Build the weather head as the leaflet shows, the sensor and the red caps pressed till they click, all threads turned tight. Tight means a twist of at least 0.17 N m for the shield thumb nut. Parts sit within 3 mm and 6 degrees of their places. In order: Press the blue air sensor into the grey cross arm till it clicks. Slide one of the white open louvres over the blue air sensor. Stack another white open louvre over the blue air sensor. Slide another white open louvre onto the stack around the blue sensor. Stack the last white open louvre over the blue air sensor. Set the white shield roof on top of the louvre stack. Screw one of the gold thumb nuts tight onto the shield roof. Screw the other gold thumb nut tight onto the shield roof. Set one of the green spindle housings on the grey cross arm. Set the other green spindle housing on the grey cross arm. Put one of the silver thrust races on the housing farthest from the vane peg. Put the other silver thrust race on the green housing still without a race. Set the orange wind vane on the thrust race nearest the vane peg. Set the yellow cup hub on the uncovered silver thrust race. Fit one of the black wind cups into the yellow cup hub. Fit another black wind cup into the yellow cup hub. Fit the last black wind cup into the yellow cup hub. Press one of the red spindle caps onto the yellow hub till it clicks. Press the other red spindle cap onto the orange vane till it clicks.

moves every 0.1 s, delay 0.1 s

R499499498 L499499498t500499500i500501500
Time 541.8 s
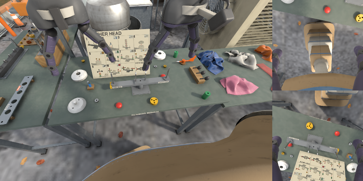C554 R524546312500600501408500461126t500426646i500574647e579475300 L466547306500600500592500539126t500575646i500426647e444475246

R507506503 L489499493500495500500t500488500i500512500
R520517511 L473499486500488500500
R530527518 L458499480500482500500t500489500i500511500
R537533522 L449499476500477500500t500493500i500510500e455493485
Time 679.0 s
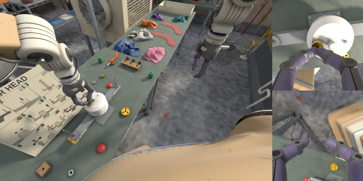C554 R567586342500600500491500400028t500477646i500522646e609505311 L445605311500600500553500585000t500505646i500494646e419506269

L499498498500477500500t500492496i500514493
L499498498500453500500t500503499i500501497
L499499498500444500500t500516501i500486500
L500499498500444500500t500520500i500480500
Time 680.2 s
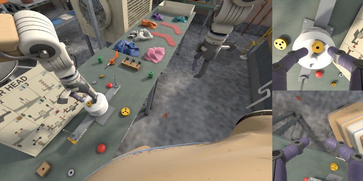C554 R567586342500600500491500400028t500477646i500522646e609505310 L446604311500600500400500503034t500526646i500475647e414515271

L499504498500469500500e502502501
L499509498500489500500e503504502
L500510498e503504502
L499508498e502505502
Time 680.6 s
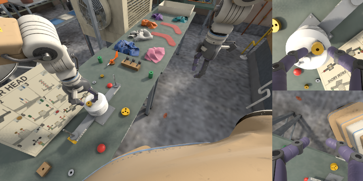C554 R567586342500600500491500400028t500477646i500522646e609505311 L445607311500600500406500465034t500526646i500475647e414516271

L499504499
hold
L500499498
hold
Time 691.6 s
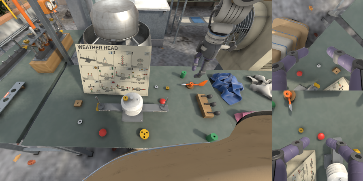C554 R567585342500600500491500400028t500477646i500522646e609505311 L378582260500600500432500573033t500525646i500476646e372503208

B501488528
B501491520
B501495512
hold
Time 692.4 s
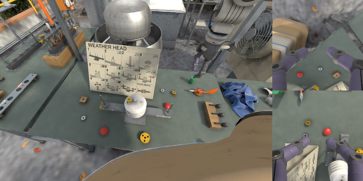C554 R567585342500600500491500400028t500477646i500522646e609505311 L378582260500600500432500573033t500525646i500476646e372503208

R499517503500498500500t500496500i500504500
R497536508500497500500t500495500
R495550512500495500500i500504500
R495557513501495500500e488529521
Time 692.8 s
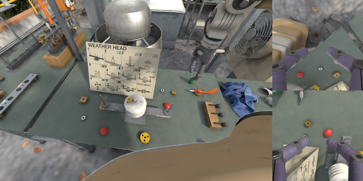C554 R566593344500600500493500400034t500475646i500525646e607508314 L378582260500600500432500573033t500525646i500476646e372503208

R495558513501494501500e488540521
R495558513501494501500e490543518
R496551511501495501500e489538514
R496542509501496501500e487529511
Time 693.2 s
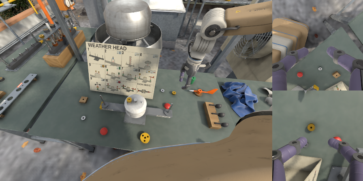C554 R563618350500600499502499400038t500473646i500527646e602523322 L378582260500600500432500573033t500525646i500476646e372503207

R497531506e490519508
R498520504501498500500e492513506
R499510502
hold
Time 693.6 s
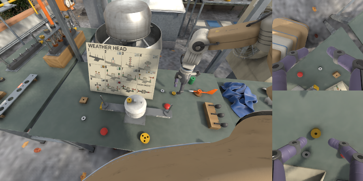C554 R562633353500600499506499400038t500472646i500527646e597533326 L378583260500600500432500573033t500525646i500476646e372503207

hold
hold
R499508499
R499517500
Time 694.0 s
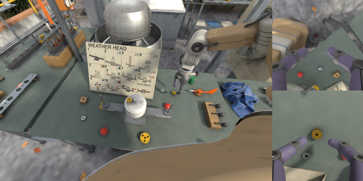C554 R562633353500600500506500400038t500472646i500527646e597533326 L378582260500600500432500573033t500525646i500476646e372503207

R499519500
R500515500
R500511499
R500508498
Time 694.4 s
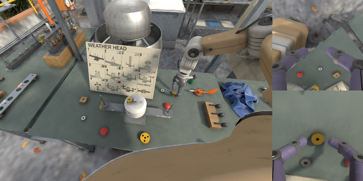C554 R561641354500600499506499400038t500472646i500527646e595537327 L378582260500600500432500573033t500525646i500476646e372503207

hold
hold
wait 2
Rt500505500i500495500
R501499499
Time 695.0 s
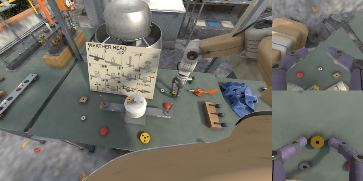C554 R561643353500600500506500400038t500472646i500527646e594539327 L378582260500600500432500573033t500525646i500476646e372503207

Rt500505500
Rt500505500i500495500
Rt500505500i500495500
Rt500505500i500495500
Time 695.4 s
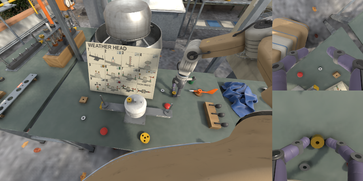C554 R561644354500600500506500400027t500478646i500522646e594539327 L378582260500600500432500573033t500525646i500476646e372503207

Rt500505500i500495500
Rt500503499i500495499
Rt500511495i500483493
Rt500518491i500472486
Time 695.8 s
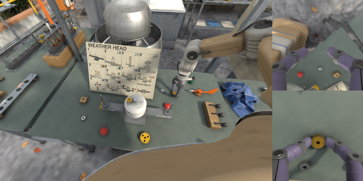C554 R561643354500600500506500400020t500482646i500519647e594539327 L378582260500600500432500573033t500525646i500476646e372503207

R500497499t500520490i500469484
R499488498t500520491
R496478496501499500500
R486469490500496500500
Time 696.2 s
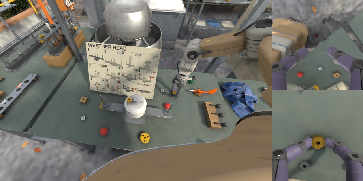C554 R561642353500600500506500400017t500484645i500517646e595538327 L378582260500600500432500573033t500525646i500476646e372503207

R475463483500493500500
R465459476500490500500e488477504
R460461472499489500500e479476507
R458464471499489500500
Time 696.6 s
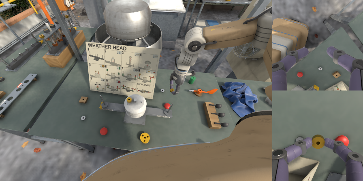C554 R551627347500600501516501401017t500484645i500517646e594529327 L378581260500600500432500573033t500525646i500476646e372502207

R456466470499488500500
R456468469499487500500
R455469469499488500500
R455470469499488500500e455471499
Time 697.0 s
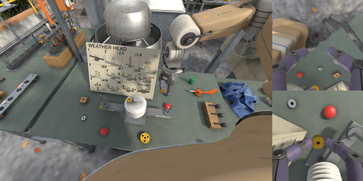C554 R533613334500600501533501406017t500484645i500517646e582521330 L378583260500600500432500573033t500525646i500476646e372503208

R456473470499488500500e453469495
R462483473500489500500e458482495
R468494477500491500500e465495498
R477502483499493501500e472502498
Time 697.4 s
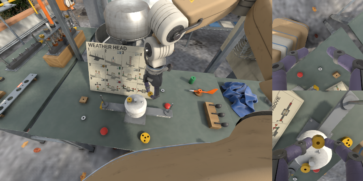C554 R515602322500600501549501413017t500484645i500517646e563510329 L378582260500600500432500573033t500525646i500476646e372503208

R485504489499495501500
R493503494
hold
R501499499
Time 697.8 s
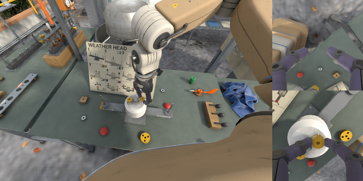C554 R507604316500600500556500417017t500484645i500517646e554511328 L378582260500600500432500573033t500525646i500476646e372503208

hold
hold
R502501500
R503503500
R503504500
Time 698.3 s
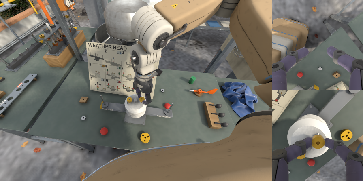C554 R507604316500600500555500417017t500484645i500517646e554511328 L378582260500600500432500573033t500525646i500476646e372503208

R502504500
R501504500
R501505499
R502504499
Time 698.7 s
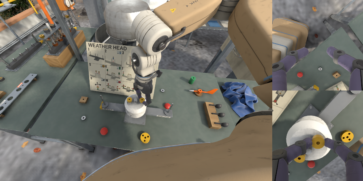C554 R507606316500600500555500417017t500484645i500517646e554513328 L378582260500600500432500573033t500525646i500476646e372503208

R502502499500503500500
R501500499500521500500
R501500499500539500500
R501499499500548500500
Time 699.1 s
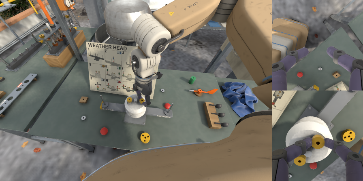C554 R507608316500600500545500411017t500484645i500517646e554514329 L378582260500600500432500573033t500525646i500476646e372503208

R501499499500550500500e498504500
R501500499500550499500
R501499499501550499500e497497499
R501499499501549500500e499496499
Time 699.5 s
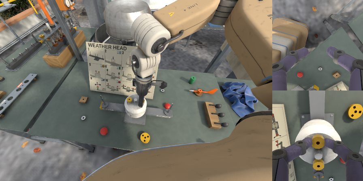C554 R507608316500600500474500404017t500484645i500517646e554516329 L378582260500600500432500573033t500525646i500476646e372503208

R501500499500546500500
R501499499500530500500
R501499499500512500500
hold
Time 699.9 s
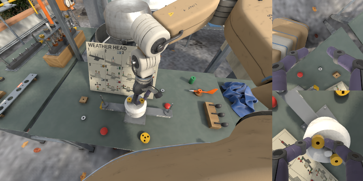C554 R507608316500600500423500437017t500483645i500517646e554516329 L378582260500600500432500573033t500525646i500476646e372503208

hold
Rt500510496i500484494
R501498499t500501500i500499500
Rt500498500i500502500
R501496499t500496500i500504500
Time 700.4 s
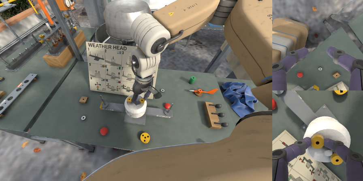C554 R507608316500600500422500438019t500482646i500518646e554516329 L378582260500600500432500573033t500525646i500476646e372503208

R501492499t500495500i500506500
R502489499t500494500
R502490500t500496500
R502492500
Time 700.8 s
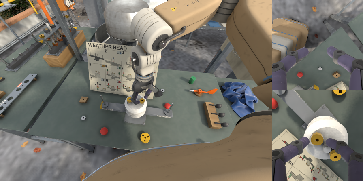C554 R507605316500600500422500438031t500476646i500523646e555514329 L378582260500600500432500573033t500525646i500476646e372503208

hold
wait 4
R502499499
hold
hold
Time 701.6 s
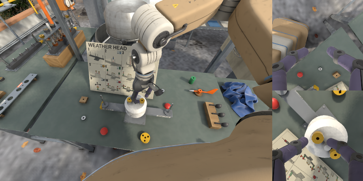C554 R507603316500600500422500438033t500475646i500524646e555513329 L378582260500600500432500573033t500525646i500476646e372503208

hold
R502499500500476501500t500504500i500496500
R502499500500451501500e500494498
R501499500500441500500t500504500i500496500
R501499499500441500500t500504500i500496500
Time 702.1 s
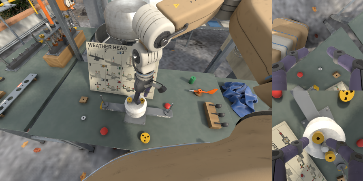C554 R508603316500600500448500415028t500477646i500522646e555512328 L378582260500600500432500573033t500525646i500476646e372503208

R501499499500440500500t500504500i500496500e499493498
R502499499500441501500t500504500i500496500
R502498499500441501500t500504500i500496500
R502499499499441500500t500504500i500496500e498493497
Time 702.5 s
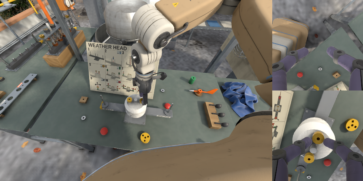C554 R507603316500600500532500405019t500482646i500517646e555509327 L378582260500600500432500573033t500525646i500476646e372503208

R501499500500441500500t500504500i500496500
R501498500500441501500t500504500i500496500
R501499499500442501500t500504500i500496500
R502499499500442501500t500504500i500496500e498493497
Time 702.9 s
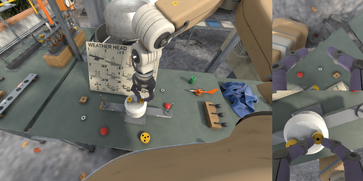C554 R507603316500600500594500465010t500487646i500513646e554506326 L378582260500600500432500573033t500525646i500476646e372503208

R502499499500440500500t500504500i500496500
R502499499500441500500t500504500i500496500
R501499500500442501500t500504500i500495500
R501499500499440501500t500504500i500495500e497493496
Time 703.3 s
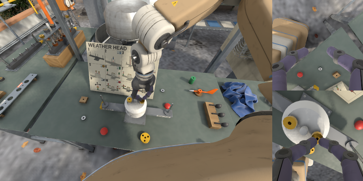C554 R507604316500600500588500548001t500492646i500509646e553504324 L378582260500600500432500573033t500525646i500476646e372503208

R502499499499441500500t500502499i500496498
R501498499500440501500t500507497i500490495
R501499499500441501500t500504498i500494497
R502500500500445501500
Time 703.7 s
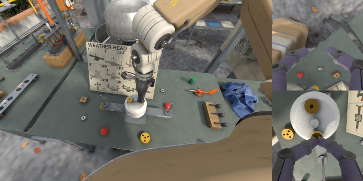C554 R507604316500600500518500598000t500493646i500506646e552501323 L378582260500600500432500573033t500525646i500476646e372503208

R502504499500464500500
R501507499i500495498
R501505499
Rt500507497i500490496
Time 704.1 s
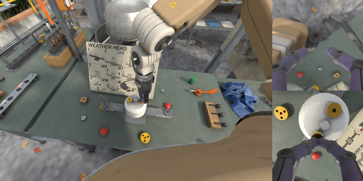C554 R507605316500600500466500594000t500494646i500506646e550500322 L378582260500600500432500573033t500525646i500476646e372503208

Rt500511495i500483492
hold
R501504500500504500500
R501504500500524500500e499504502
R501504500500545500500e500507503
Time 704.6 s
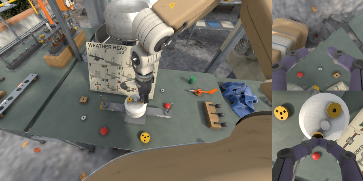C554 R507605317501600500468500595000t500494645i500506646e550501323 L378582260500600500432500573033t500525646i500476646e372503208

R501504500501556500500e501509505
R501504500501558500500e501510506
R501504500501559500500e501510506
R501504500500558500500e501510505
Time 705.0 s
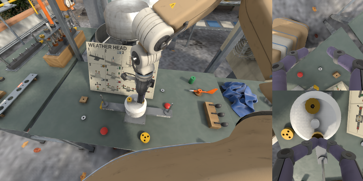C554 R507605317500600500538500593000t500494645i500506646e551502324 L378582260500600500432500573033t500525646i500476646e372503208

R501504501500558500500
R501504501501558500500
R501504501501559499500i500484493
R501504501500558499500
